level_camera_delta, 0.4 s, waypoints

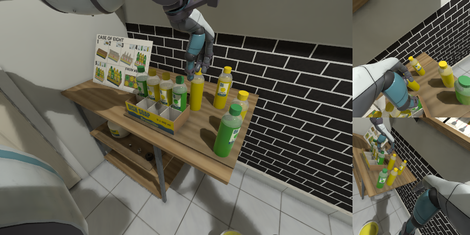R 378 108 115, 0 100 0, 1 0 100, 119, tips 21 -14 152, 30 130 154, 6 130 155. L 65 183 439, 0 100 1, -58 1 -81, 48, tips 21 -24 153, 30 -92 155, 5 -92 155. Base. Camera 452, 0 65 76, 100 0 0

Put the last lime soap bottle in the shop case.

R500500500500500500500t500500500i500500500m500500500 L600516381500470500501t500500500i500500500m500500500 B500500500
